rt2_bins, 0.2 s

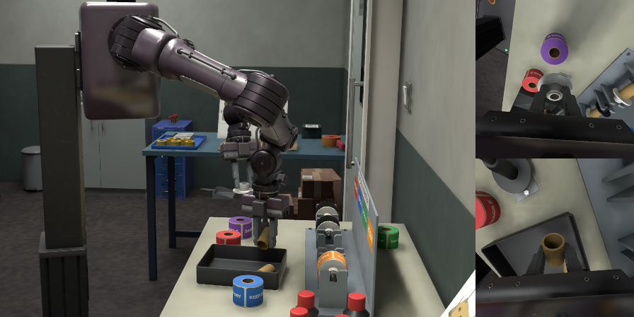R 384 -150 76, 0 -1 -100, 75 -67 0, 30. L 396 106 162, 1 -34 -94, 100 -1 1, 27. Base. Camera -69 -1638 614, 24 95 -20, 97 -25 0

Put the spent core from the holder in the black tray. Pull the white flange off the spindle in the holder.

0 128 126 109 126 131 129 191 128 128 128 128 128 128 255 128 128 128
